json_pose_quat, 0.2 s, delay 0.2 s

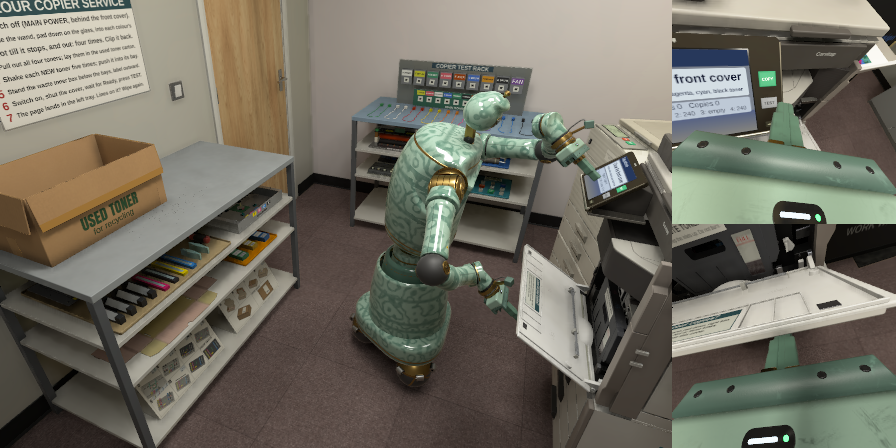R 437 -304 644, 79 -1 -62, -1 -100 0, 0. L 551 -140 1115, 77 -28 -57, -35 -94 0, 0. Base. Camera 300 -1523 1629, -35 79 -50, 92 40 0
{"right": {"position": [0.437, -0.304, 0.644], "rotation": [0.002, 0.899, -0.002, 0.439], "gripper": 0.000}, "left": {"position": [0.551, -0.140, 1.115], "rotation": [0.081, 0.873, -0.156, 0.455], "gripper": 0.000}, "base": [0.000, 0.000, 0.000]}

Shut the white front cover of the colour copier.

{"right": {"position": [0.503, -0.304, 0.716], "rotation": [0.001, 0.856, -0.003, 0.517]}, "left": {"gripper": 0.001}}
